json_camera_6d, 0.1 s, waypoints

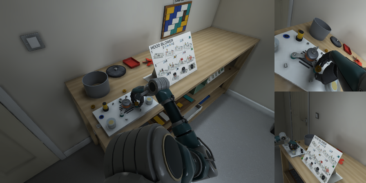R -1 65 754, -8 73 67, -65 -55 52, 27, tips 15 26 125, 24 68 126, 6 68 125, -10 40 66, -21 39 59. Base. Head -83 43. Camera 1488, 0 -73 -68
{"arm": {"position": [-0.001, 0.065, 0.754], "rotation": [-0.758, 0.393, -0.521, -0.647, -0.555, 0.523], "gripper": 0.027, "thumb": [0.015, 0.026, 0.125], "index": [0.024, 0.068, 0.126], "middle": [0.006, 0.068, 0.125], "ring": [-0.010, 0.040, 0.066], "little": [-0.021, 0.039, 0.059]}, "base": [0.000, 0.000, 0.000], "head": [-1.449, 0.747]}

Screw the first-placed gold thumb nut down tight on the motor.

{"arm": {"position": [-0.001, 0.066, 0.752], "rotation": [-0.758, 0.393, -0.521, -0.647, -0.555, 0.523], "gripper": 0.015, "thumb": [0.015, 0.032, 0.124], "index": [0.023, 0.064, 0.125], "middle": [0.006, 0.065, 0.125], "ring": [-0.010, 0.040, 0.066], "little": [-0.021, 0.039, 0.059]}, "base": [0.000, 0.000, 0.000], "head": [-1.435, 0.745]}
